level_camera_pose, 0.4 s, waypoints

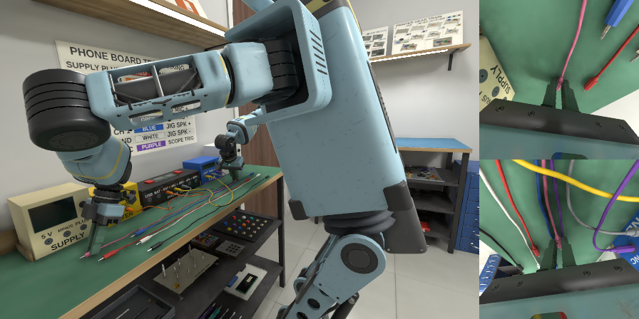R -38 326 1050, 17 91 39, -92 0 40, 11. L -402 328 518, -24 90 -36, 84 0 -55, 11. Base. Camera 1143, -1 22 98, 100 6 0
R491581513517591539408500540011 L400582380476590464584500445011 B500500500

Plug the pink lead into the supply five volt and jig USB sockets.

R490579509517591539408500540000 L402579382476591465583500444000
